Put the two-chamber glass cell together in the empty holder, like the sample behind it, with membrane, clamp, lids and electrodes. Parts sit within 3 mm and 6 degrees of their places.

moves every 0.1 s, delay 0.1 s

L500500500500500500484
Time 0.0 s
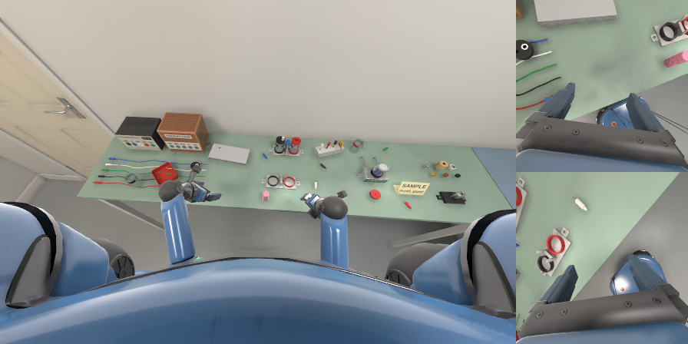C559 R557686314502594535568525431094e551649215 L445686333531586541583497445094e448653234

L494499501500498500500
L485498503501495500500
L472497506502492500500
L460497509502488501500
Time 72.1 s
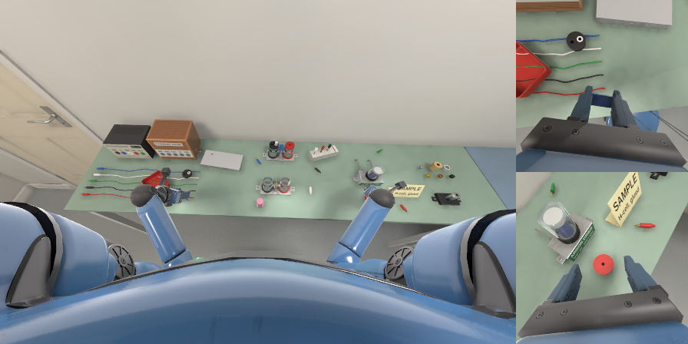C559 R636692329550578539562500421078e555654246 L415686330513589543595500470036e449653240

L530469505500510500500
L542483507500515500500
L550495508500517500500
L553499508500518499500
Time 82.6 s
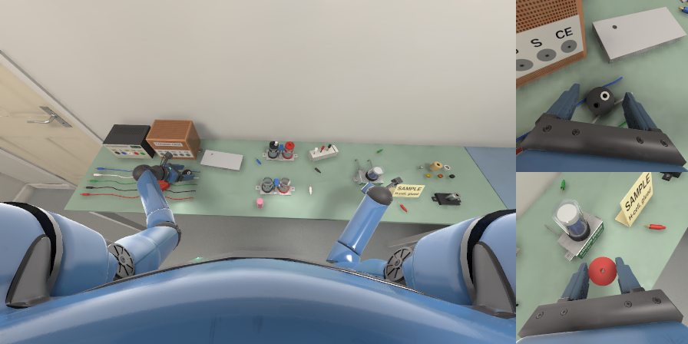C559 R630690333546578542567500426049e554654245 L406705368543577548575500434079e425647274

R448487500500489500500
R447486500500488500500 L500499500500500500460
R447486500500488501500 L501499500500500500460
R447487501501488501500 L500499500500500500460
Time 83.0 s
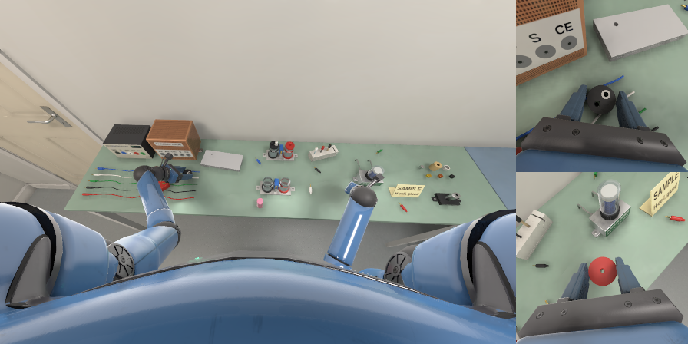C559 R607684333539578549579499439049e548653234 L406706368543577548575500434049e425646275

R447487501501488500500 L500500500500500500490
R447487500500488500500 L500500500500500500490
R447487499500488501500 L500499500500500500490
R447487500500489501500
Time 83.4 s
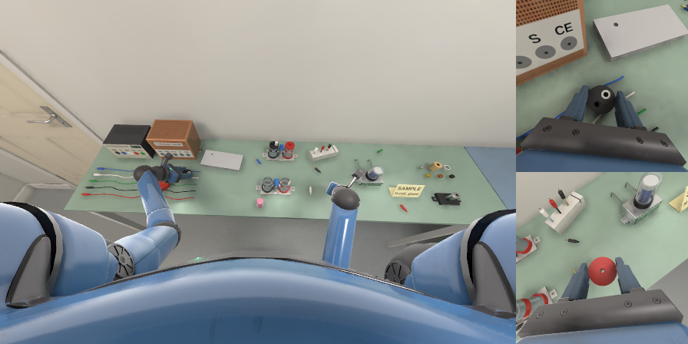C559 R586678333531577555588499452049e548652225 L406706368543577548575500434049e425646275

R451487501500489500500
R458489500500490500500
R468493500500493501500
R479495500500496501500
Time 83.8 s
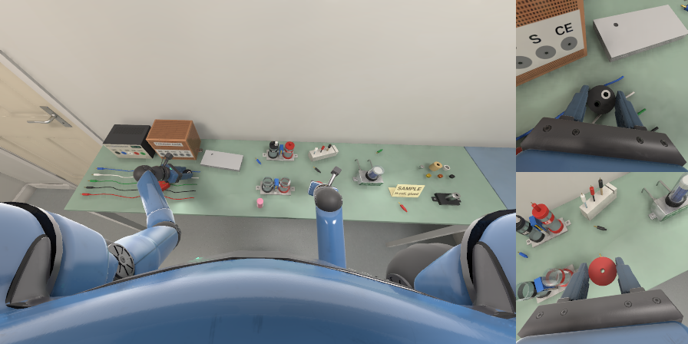C559 R564672333522577559594499467049e554651221 L406706368543577548575500434049e425646275

R490497500
R497499500500499500500
hold
hold
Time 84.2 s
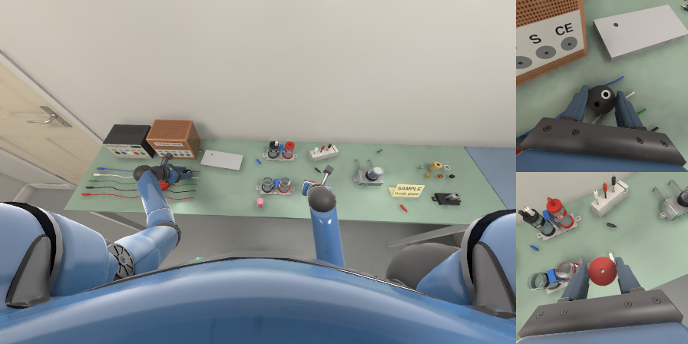C559 R556671333518578560596500472049e555651222 L406706368543577548575500434049e425646275

L500491500
L501482499
L503476499
L507473498
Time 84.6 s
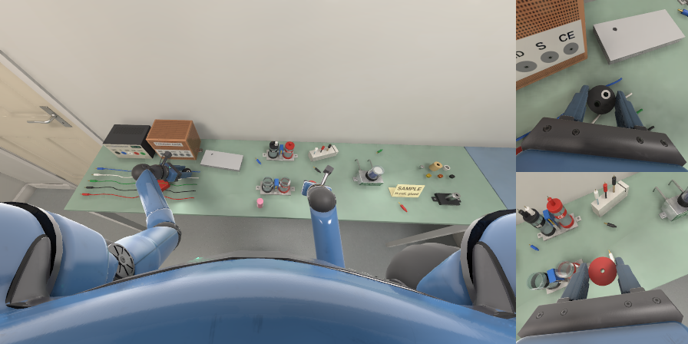C559 R557671333518578560596500472049e555651222 L406702368542577548575500434049e426647274

L518476495500502500500
L531481491500503500500
L541486489500503500500
L547490488500504499500
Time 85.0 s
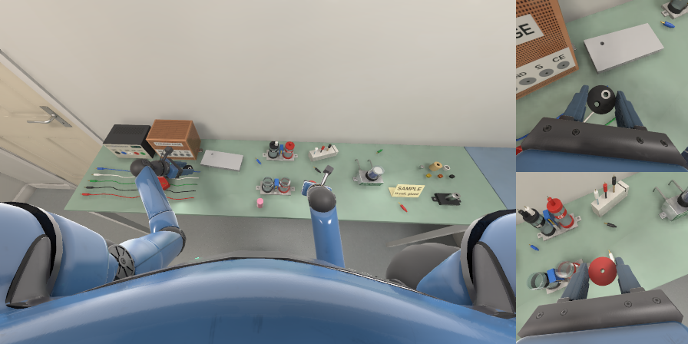C559 R557671333518578560596500472049e556651222 L412692367543577547574500433049e430649270

L549491486500505499500
L549491486500504499500
L549492487500504499500
L549492487500504500500
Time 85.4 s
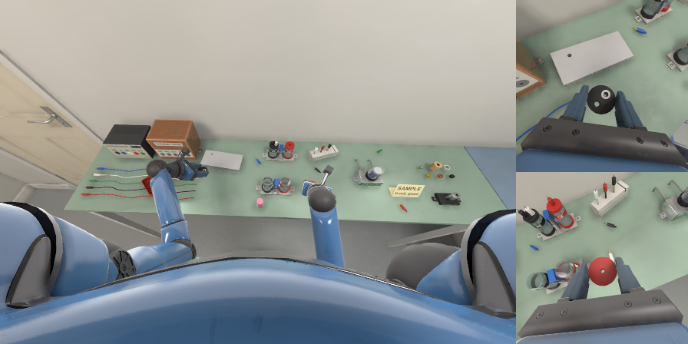C559 R556671333518578560596500472049e555651222 L435687360546577544569500428049e438652261

L548491487500504500500
L548491486500505499500
L549491487500505499500
L548491487501504499500
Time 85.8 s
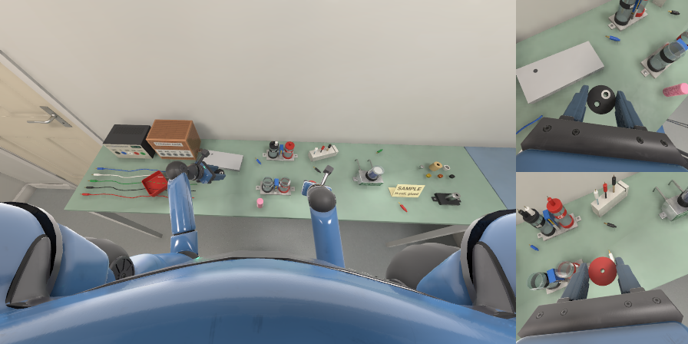C559 R556671333518578560596500472049e555651222 L457684354549577541565500424049e443653253

L548492486500504499500
L548492487500504500500
L548491487500504500500
L548491487500504499500
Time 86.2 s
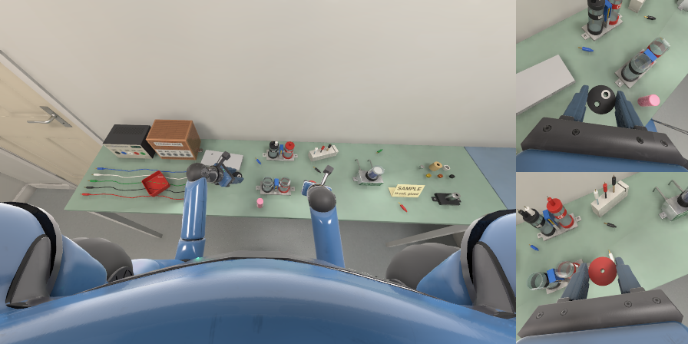C559 R556671333518578560596500472049e555651222 L476680349551577539560500420049e445654248

L543492488500504499500
L537493490500504499500
L527495493
L518496495500501500500
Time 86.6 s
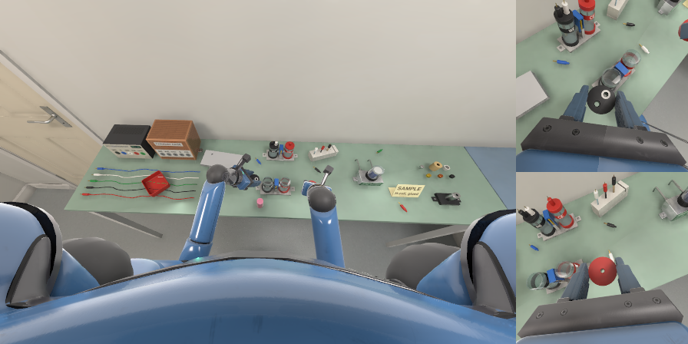C559 R556671333518578560596500472049e555651222 L498677343554577535555500417049e446654248

L508498498500501500500
L502499499
hold
hold
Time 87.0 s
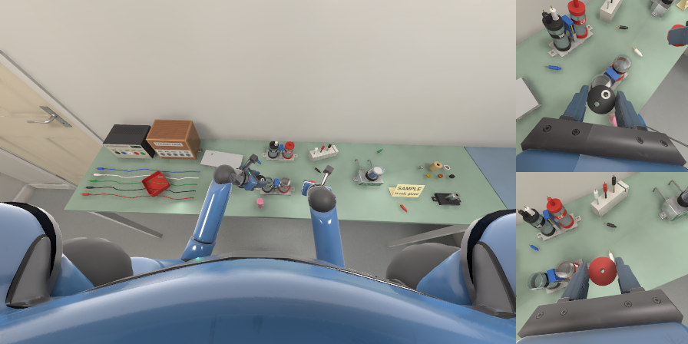C559 R556671333518578560596500472049e555651222 L503676341554577535554500416049e446654249

hold
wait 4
L508502505
L516505510
L520507513
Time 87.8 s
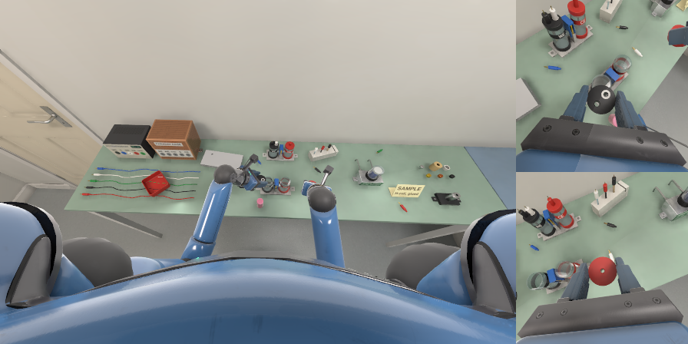C559 R557671333518578560596500472049e555651222 L504676342554577535554500416049e447654250

L520507513
L513508509
L506509503
L501507500
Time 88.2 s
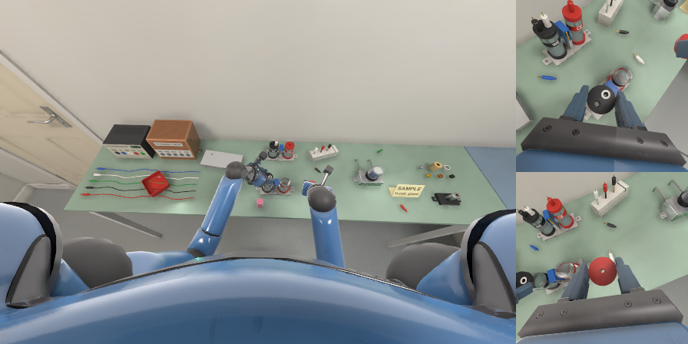C559 R556671333518578560596500472049e555651222 L512679347554577534554500416049e449653255

L499505499
L499505500
L500504500
L501504500
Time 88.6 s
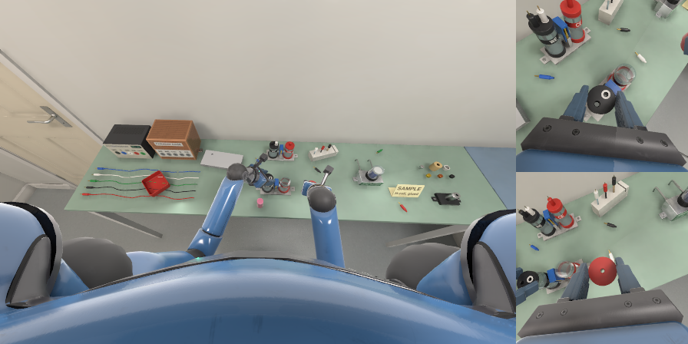C559 R557671333518578560596500472049e556651222 L512683348554577535554500416049e449653255

L500505500
L500506500
L500506499
hold
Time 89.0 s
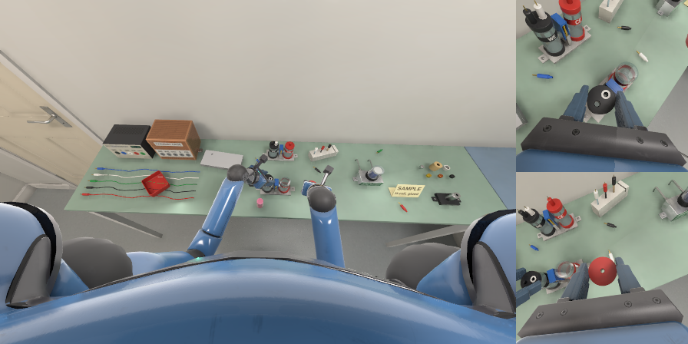C559 R556671333518578560596500472049e555651222 L512685348554577535554500416049e449653255

L500500500
hold
hold
L500500500500500500513
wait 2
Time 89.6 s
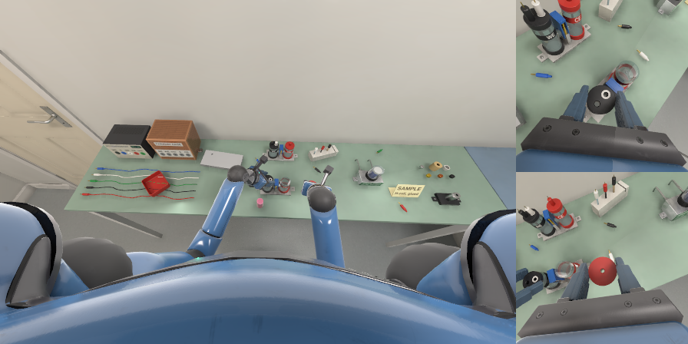C559 R556671333518578560596500472049e555651222 L512686348554577535554500416049e449653255

hold
hold
hold
R495500501500499500500 L500495500
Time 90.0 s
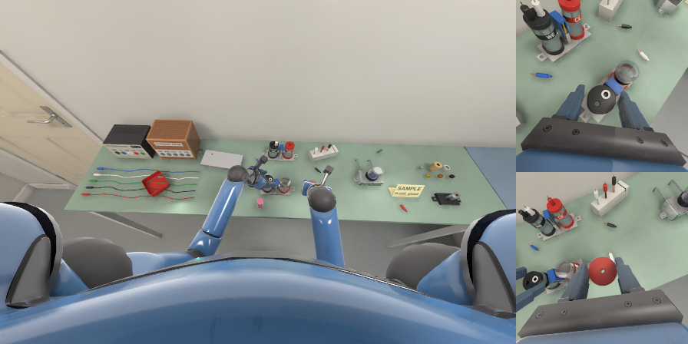C559 R556671333518578560596500472049e555651222 L512686347554577535554500416062e449653255

R487502502500497500500 L500487500
R477504503500495500500 L496480502500499500532
R466506504500493500500 L489476505500498500500
R460508505500492501500 L478476510500496500500
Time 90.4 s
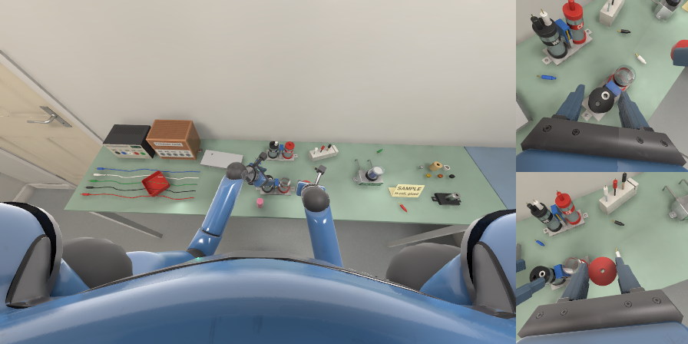C559 R549672334514578561597499478049e557651223 L511680348554577535555500416062e449653256

R460508505500492501500 L467478516500495500500
R467506504500494500500 L460480519500493500500
R476504503500496500500 L457481520500492500500
R486502501500497500500 L459482519500493500500
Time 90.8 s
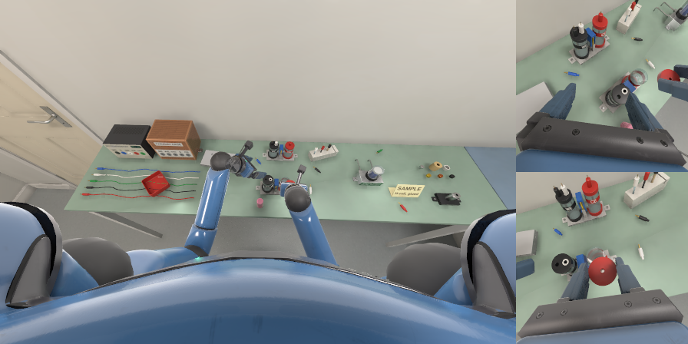C559 R533675336508578563599500488049e559652228 L496670355551576540562500422094e449653258

L464483517500494500500
L472486513500495501500
L481490509500497501500
R500500500 L489495505500498500500
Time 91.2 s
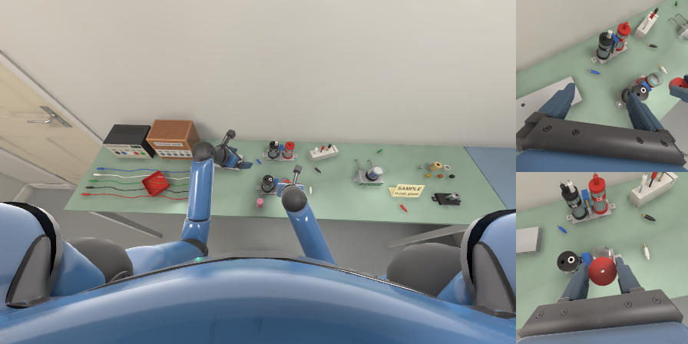C559 R531676336507578563599500490049e559652230 L481663362547577544569500427094e447652264

hold
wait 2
L500499500
hold
hold
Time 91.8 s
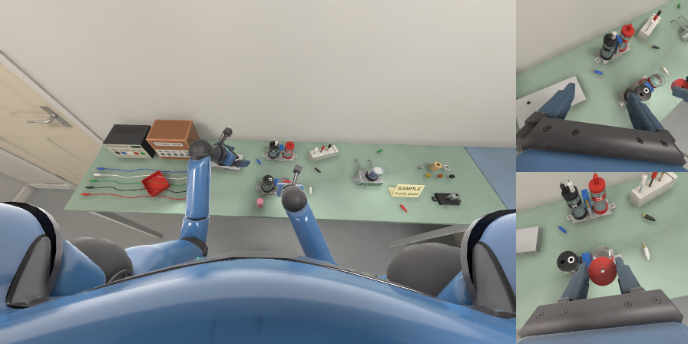C559 R531676336507578563599500490049e559652230 L479662363546576545569500428094e446652265

L500500500
hold
R501501505
R502503513
R502505520
R502507525
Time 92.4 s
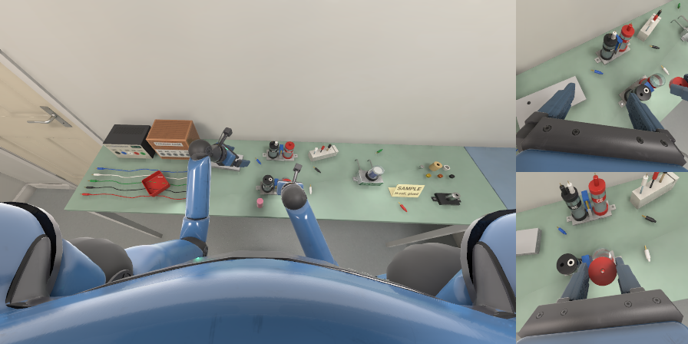C559 R531676339507578563599500490049e558653232 L479662363546576545569500428094e446652265

R502508521
R501509511
R500508503
R500506500
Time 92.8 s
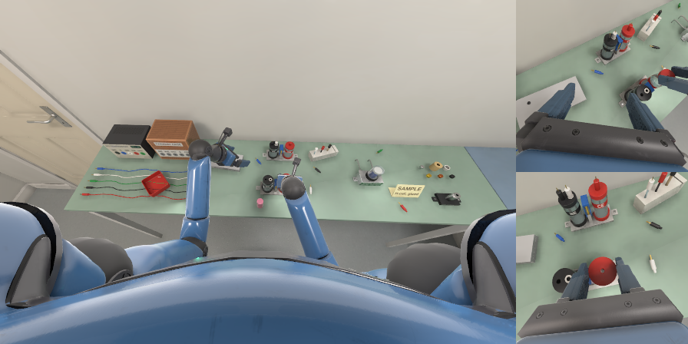C559 R532680347507578562599500490049e555653237 L479662363546577545569500428094e447652264

R500505499
R500504499
R500504500
R500505500
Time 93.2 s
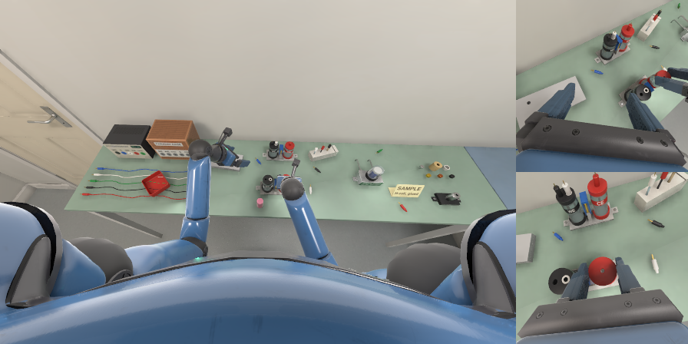C559 R532683347507578563599500490049e555654237 L479662363546576545569500428094e446652265

R500505500
R500505500
R500504499
R500502499
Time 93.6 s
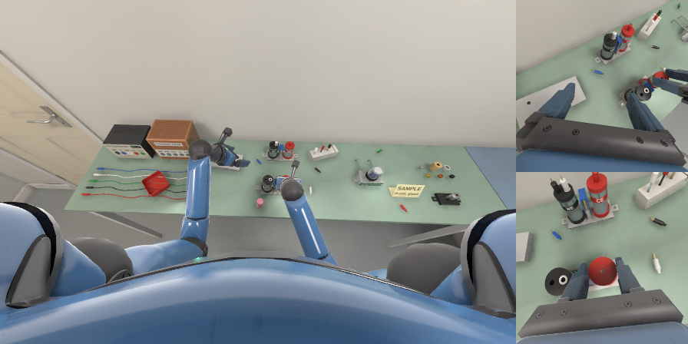C559 R532685347507578563599500490049e555653237 L479662363547576545569500428094e446652265

hold
hold
R500501500499500500513
hold
R500501500500500500500
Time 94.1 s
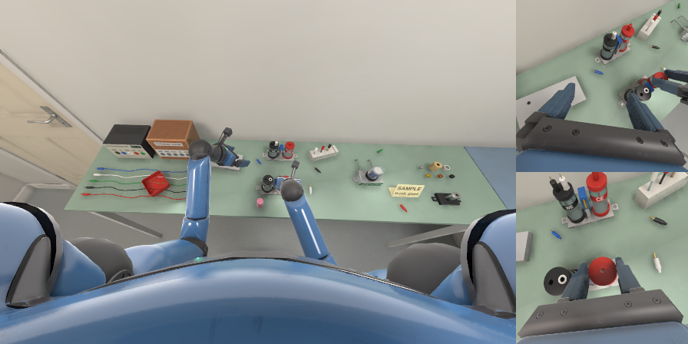C559 R532686347507578562599500490049e555653237 L479662363547576545569500428094e446652265

hold
hold
hold
R500494500
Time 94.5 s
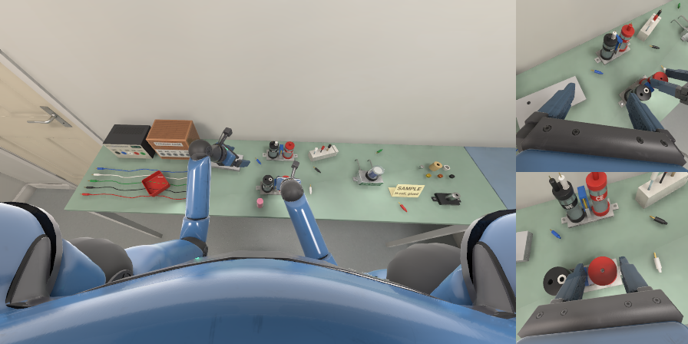C559 R532686347507578562599500490062e555653237 L479662363547576545569500428094e446652265

R501486500
R505481504500501500469
R514481511500502500500
R525485520501504500500
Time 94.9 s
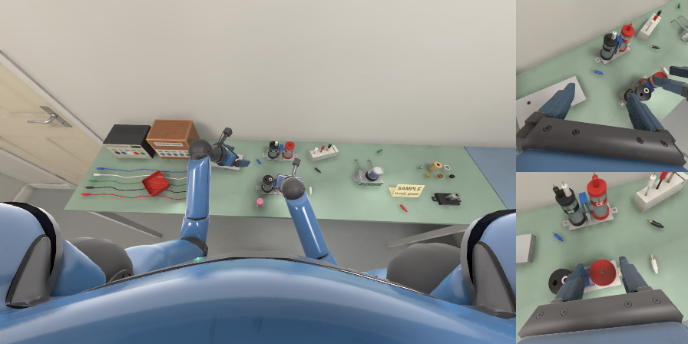C559 R532682347507578562599500489062e555654238 L479662363547576545569500428094e446652265

R534493527501506500500
R540497532500507500500
R542498533501507500500
R542498532501507499500
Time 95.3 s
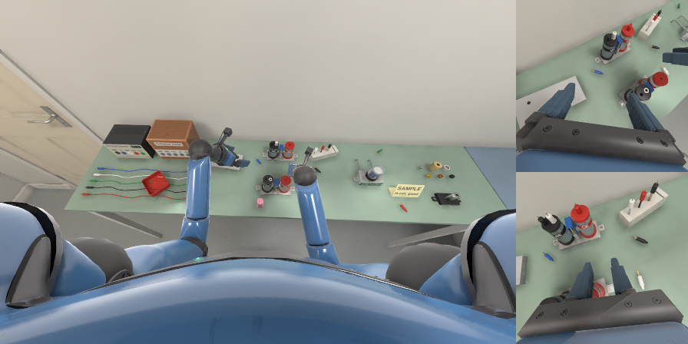C559 R544677357511578562598500482034e552654247 L479662363547576545569500428094e447652265

R542498532501507499500
R541498532501508500500
R541498532501508500500
R542498533501507499500
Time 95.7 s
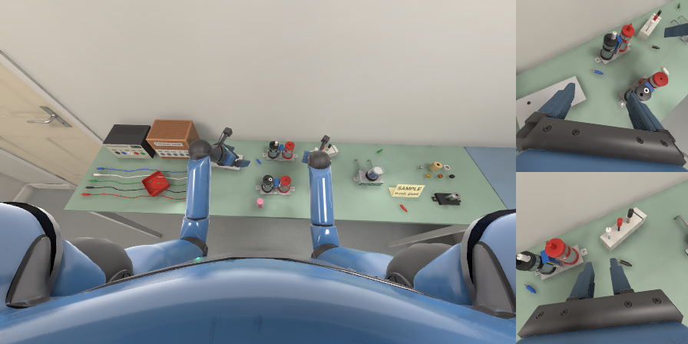C559 R566676374519577561596500470031e553652261 L479662363547576545569500428094e446652265

R542499533501507499500
R539499530501507499500
R535498527501506500500
R528498522500505500500
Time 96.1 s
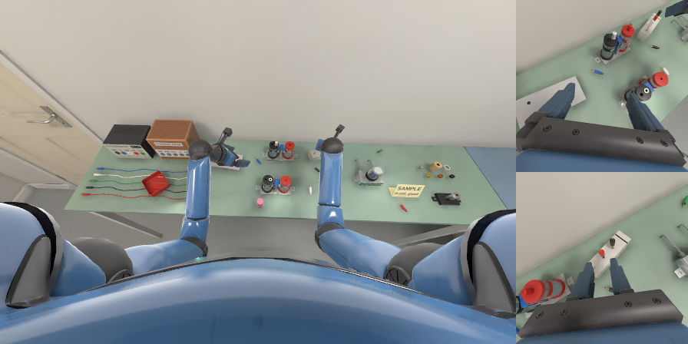C559 R584676388526576560592500460031e558648275 L479662363546576545569500428094e446652265

R519498515500504499500
R510499508
R504499503
hold
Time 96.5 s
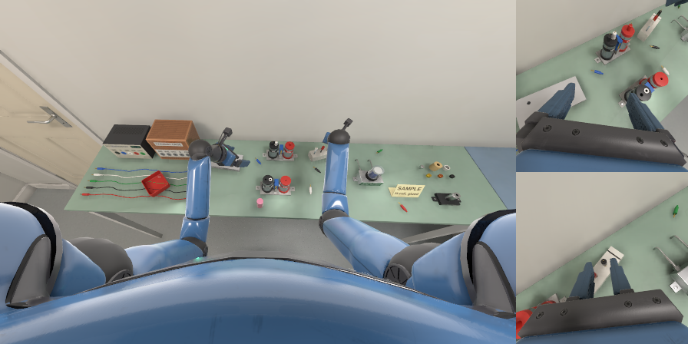C559 R594676395529576558589500455031e561644284 L479662363546577545569500428094e446652265

hold
hold
hold
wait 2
R502507506
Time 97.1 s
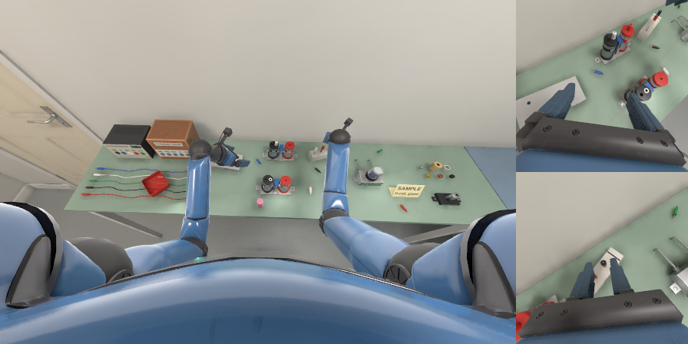C559 R594675396529576558589500455031e561644284 L479662363546576545569500428094e446652265

R505515511
R507521514
R507524514
R505523508
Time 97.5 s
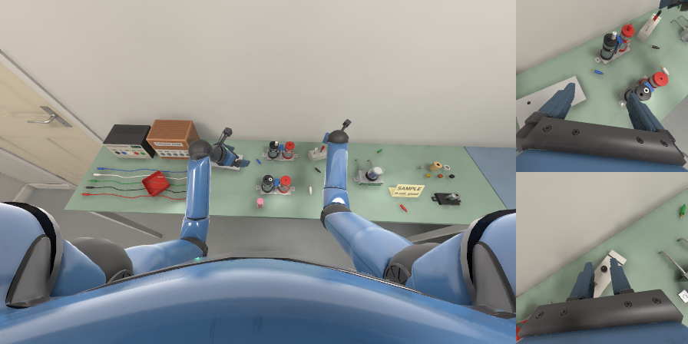C559 R596681400530576558589500455031e562642288 L479662363547576545569500428094e447652265

R501517502
R499509499
hold
hold
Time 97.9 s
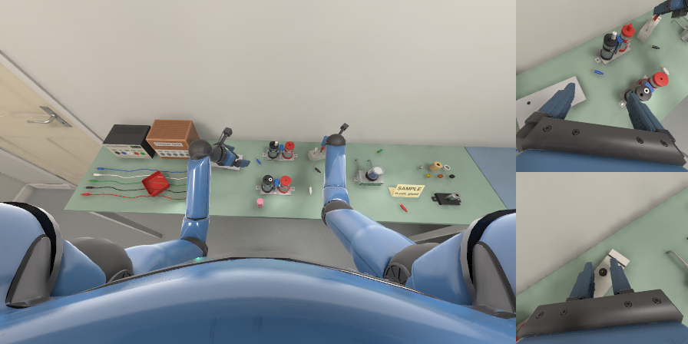C559 R597689402530576558589500455031e563640290 L479662363546576545569500428094e446652265

R500499500500500500469
hold
hold
hold
hold
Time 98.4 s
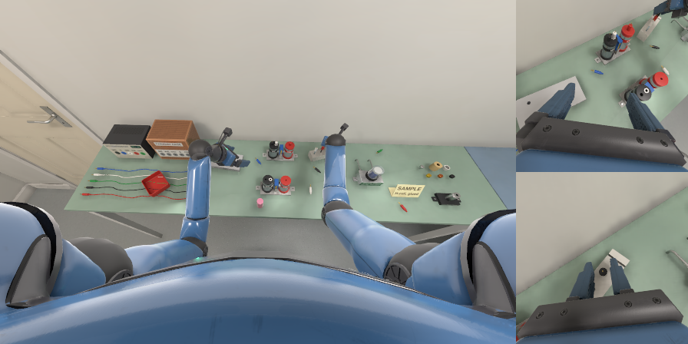C559 R597689402530576558589500455031e563640290 L479662363547576545569500428094e446652265

hold
hold
hold
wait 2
R500491499
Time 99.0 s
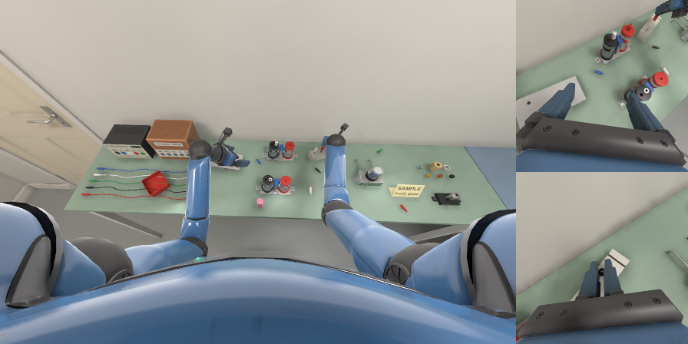C559 R597689402530576558589500455013e563640290 L479662363546576545569500428094e446652265

R500482499
R500475500
R500470500
R497468498
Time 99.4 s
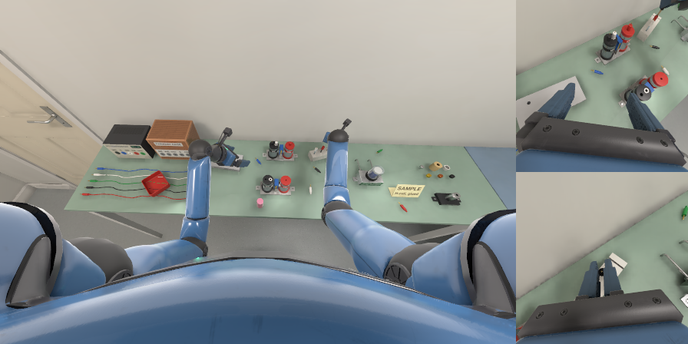C559 R597680402530576558589500455013e563641289 L479662363547576545569500428094e446652265

R494468495500499500500
R487465490500497500500
R480462485500496500500
R474464480500495500500
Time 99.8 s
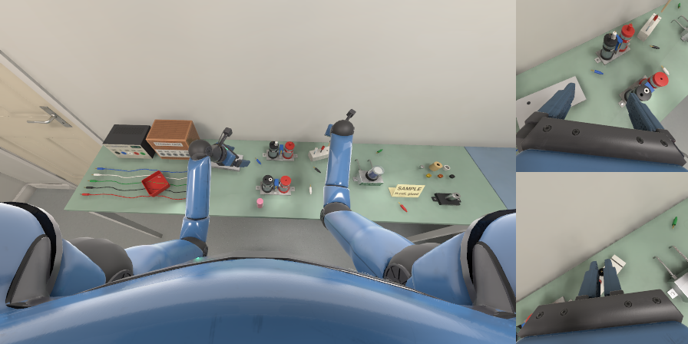C559 R592665399528576559591500458013e562641288 L479662363546577545569500428094e446652265

R469470477500494500500
R464481473500493501500
R460491470500492501500
R459497469500491500500
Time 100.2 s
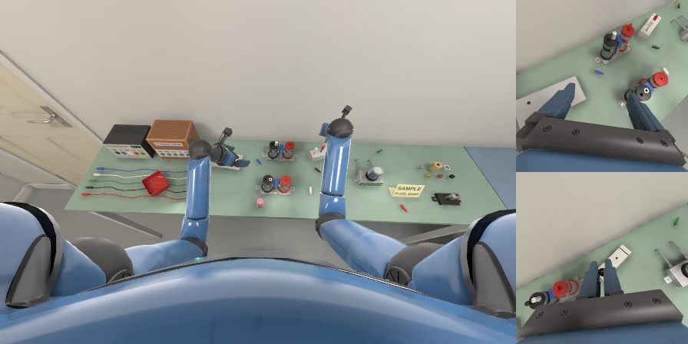C559 R578654388521575562594500467013e558645282 L479662363547576545569500428094e447652265

R458500469499491500500
R458501469499492500500
R458501469500492500500
R458501469500491500500 L500500500
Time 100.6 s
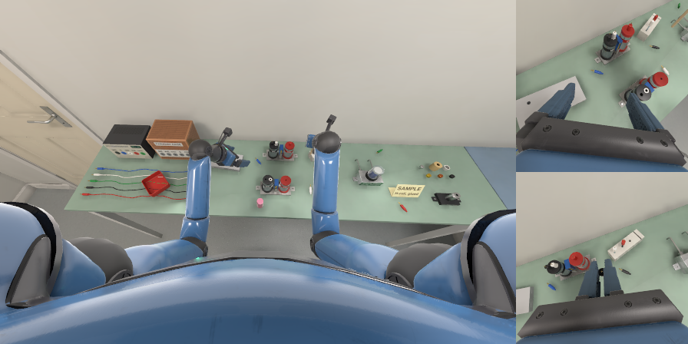C559 R562653376515576564598500478013e553650269 L479662363547576545569500428094e446652265

R458501469500491500500
R458500469500491501500
R458500468499492501500
R458501468499492500500
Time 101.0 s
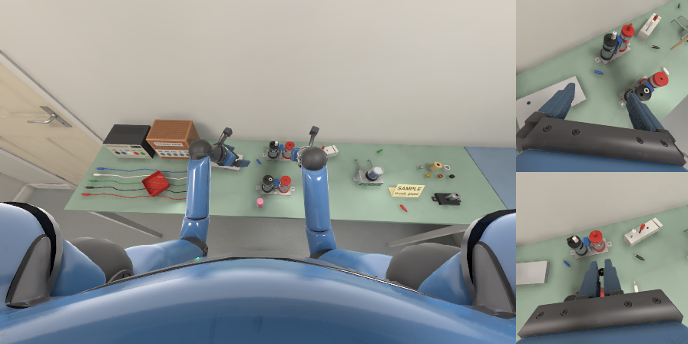C559 R541653360505575566600500493013e551653257 L479662363547576545569500428094e446652265

R458502469500491500500
R458504469500491500500
R459507470500492501500
R464512473500493501500
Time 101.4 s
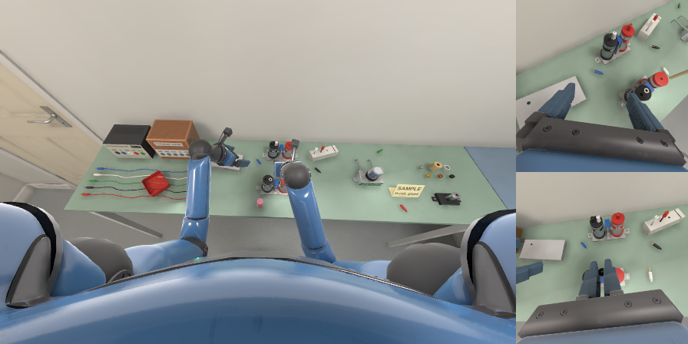C559 R522654346497575565600500505013e551654247 L479662363547576545569500428094e447652265

R470516478500493500500
R479514484499495500500
R486509490499497501500
R493505495
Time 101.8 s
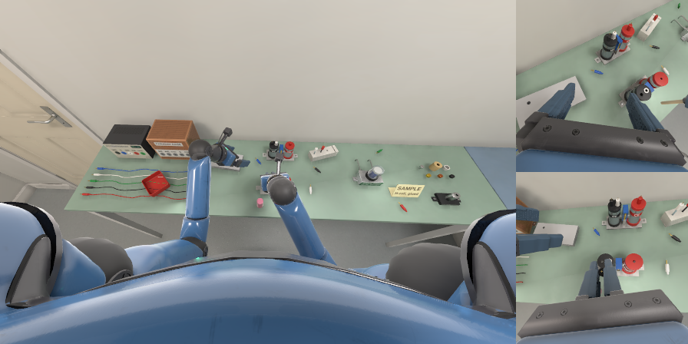C559 R510660337491576565599500513013e554654241 L479662363547576545569500428094e446652265

hold
hold
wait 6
R499501508
R498502516
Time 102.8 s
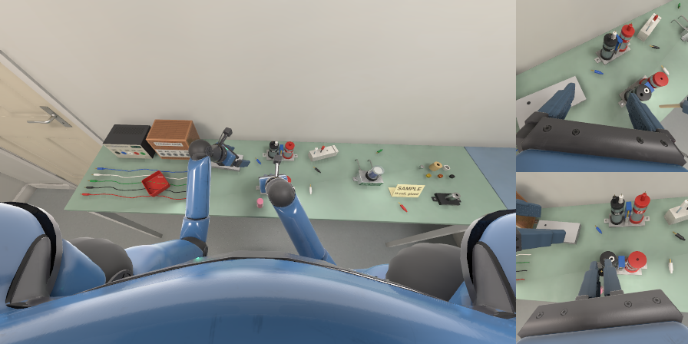C559 R509661336490576564599501514013e555654240 L479662363547576545569500428094e446652265

R497502522
R496503525501500499500
R497504520
R498505512500500500500
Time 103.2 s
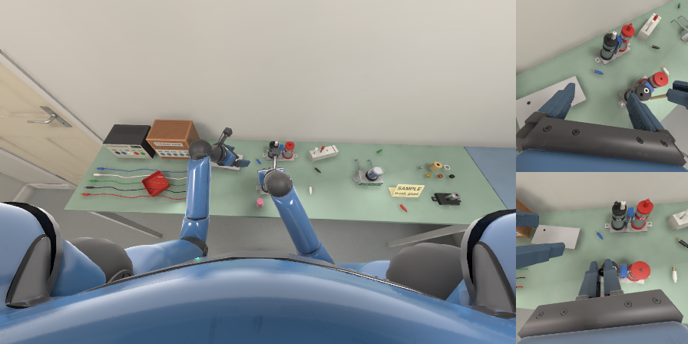C559 R508662346491576565599500514013e551654247 L479662363546576545569500428094e446652265

R499504505
R500504500
R500504499
R500504499
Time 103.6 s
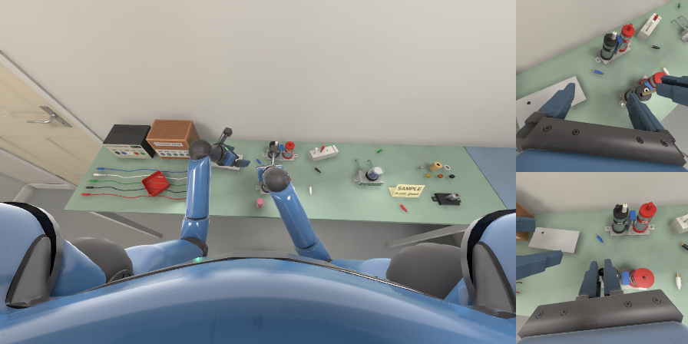C559 R507664349491576565599500514013e550654248 L479662363547576545569500428094e447652265

R500504500
R500503500
R500503500
R500503499
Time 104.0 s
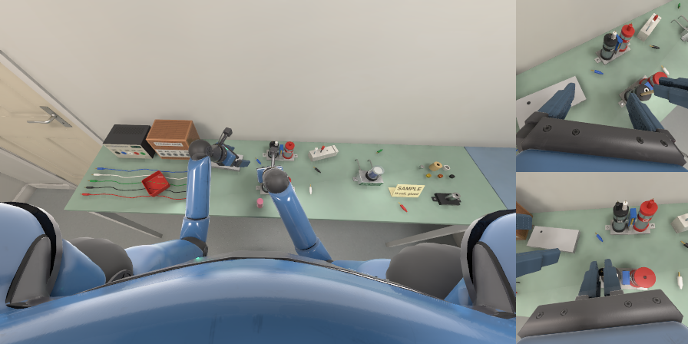C559 R507666349491576565599500514013e550654248 L479662363547576545569500428094e447652265

hold
R500500500
hold
hold
R500506500
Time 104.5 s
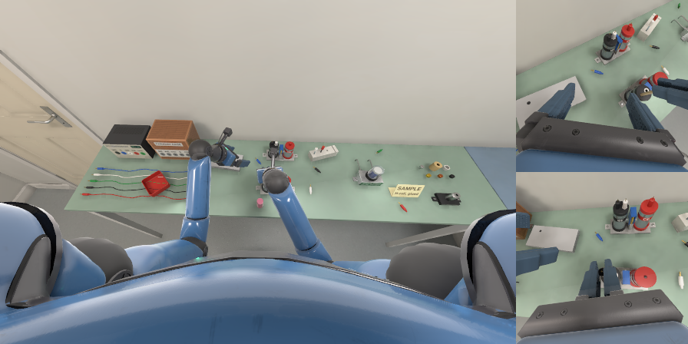C559 R507667349491576565599500514013e550654247 L479662363547576545569500428094e446652265

R500513500
R500516500
R500516499
R500517499
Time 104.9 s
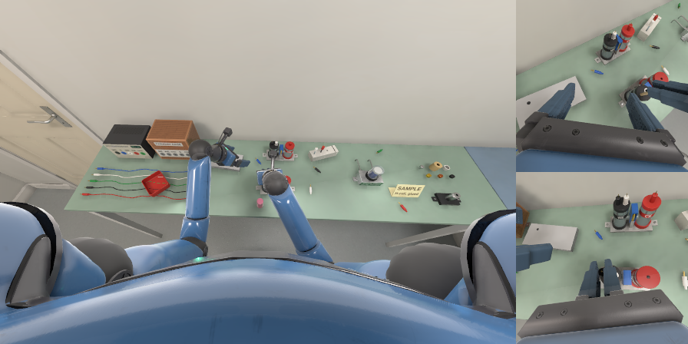C559 R507672349491576565599500514013e551654246 L479662363547576545569500428094e446652265

R500517500
R500514500
R500510500
R501507499
